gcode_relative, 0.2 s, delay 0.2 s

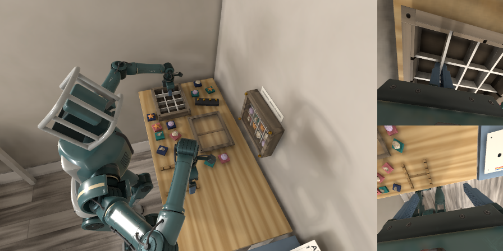R 358 -213 321, 0 0 -100, 0 -100 0, 110. L 451 555 36, -2 0 -100, 0 -100 0, 4. Base. Camera 242 -619 1180, 17 60 -78, 96 -28 0

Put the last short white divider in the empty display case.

T2 G91 G1 X-0.1 Y0.0 Z-0.6 A0.0 B0.0 C0.0 S0.1
